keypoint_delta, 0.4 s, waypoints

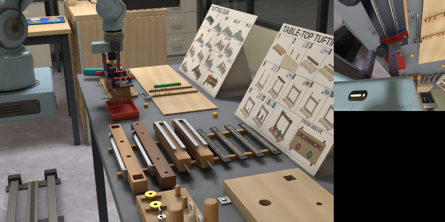R -186 357 1494, 1 100 1, 99 -1 15, 32. Base. Camera 1218, -1 33 94, 100 4 0

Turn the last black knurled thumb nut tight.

R492500511528500461472500538 B500500500
